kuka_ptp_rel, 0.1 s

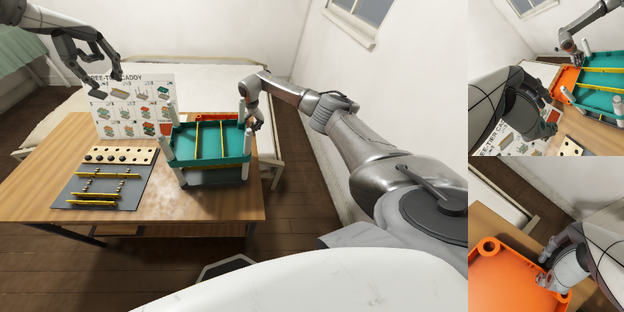R joints 61 41 -54 53 -118 91 -53, 727 -283 38, 13 41 -90, -26 -86 -43, 18, tips 16 33 134, 25 67 135, 7 68 135, -11 43 71. L joints 117 75 -96 117 113 -47 10, 604 160 422, 0 -1 -100, -62 79 -1, 34, tips 14 -25 134, 26 -76 135, 7 -76 135, -11 -43 71. Torso joints 695. Base. Head -17 52. Camera 128 -22 626, 59 -18 -79, -30 -96 0

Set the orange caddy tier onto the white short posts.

R: PTP_REL {A1 -0.08, A2 -0.10, A3 -0.08, A4 -0.17, A5 -0.03, A6 -0.21, A7 -0.04}
R: GRIP(18.7)
L: GRIP(34.7)
